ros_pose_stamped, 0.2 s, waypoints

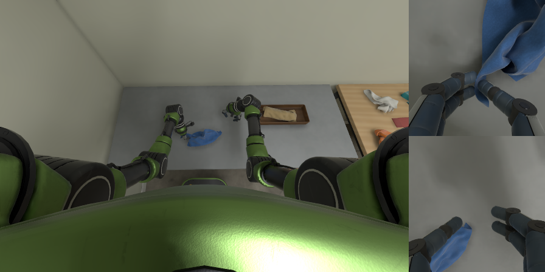R 561 -174 928, 8 -1 -100, -33 -95 -2, 40, tips 0 -29 145, 12 28 147, -12 28 147. L 470 140 852, 9 0 -100, -93 -36 -8, 0, tips 0 10 146, 12 -8 147, -12 -8 147. Base. Head 0 69. Camera 90 0 1802, 36 0 -93, 0 -100 0
right_pose: {position: {x: 0.5609, y: -0.1742, z: 0.9285}, orientation: {x: -0.985, y: 0.165, z: -0.042, w: 0.003}}
right_gripper: {position: 0.0398}
right_thumb: {thumb_x: 0.0000, thumb_y: -0.0289, thumb_z: 0.1454}
right_index: {index_x: 0.0115, index_y: 0.0280, index_z: 0.1467}
right_middle: {middle_x: -0.0115, middle_y: 0.0280, middle_z: 0.1465}
left_pose: {position: {x: 0.4702, y: 0.1395, z: 0.8519}, orientation: {x: -0.823, y: 0.566, z: -0.037, w: 0.026}}
left_gripper: {position: 0.0004}
left_thumb: {thumb_x: 0.0000, thumb_y: 0.0098, thumb_z: 0.1460}
left_index: {index_x: 0.0115, index_y: -0.0076, index_z: 0.1474}
left_middle: {middle_x: -0.0115, middle_y: -0.0078, middle_z: 0.1473}
base: {forward: 0.0000, left: 0.0000, turn_left: 0.000}
head: {pan: 0.000, tilt: 1.200}

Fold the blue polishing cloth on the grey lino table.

right_pose: {position: {x: 0.5508, y: -0.1685, z: 0.9247}, orientation: {x: -0.997, y: 0.065, z: -0.034, w: -0.007}}
right_gripper: {position: 0.0395}
right_thumb: {thumb_x: 0.0000, thumb_y: -0.0286, thumb_z: 0.1454}
right_index: {index_x: 0.0115, index_y: 0.0282, index_z: 0.1466}
right_middle: {middle_x: -0.0115, middle_y: 0.0281, middle_z: 0.1465}
left_gripper: {position: 0.0002}
left_thumb: {thumb_x: 0.0000, thumb_y: -0.0012, thumb_z: 0.1414}
left_index: {index_x: 0.0115, index_y: 0.0010, index_z: 0.1438}
left_middle: {middle_x: -0.0115, middle_y: 0.0009, middle_z: 0.1437}
base: {forward: 0.0001, left: 0.0000, turn_left: 0.000}
head: {pan: 0.002, tilt: 1.200}
